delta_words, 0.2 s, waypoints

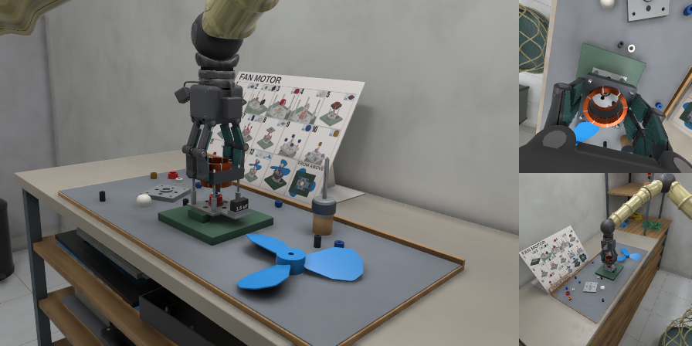R -72 209 821, 0 100 0, 71 0 71, 71. Camera 326, 1 26 97, 100 -3 0

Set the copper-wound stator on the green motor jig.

R down 14 near 1 tipaway 0 close 9
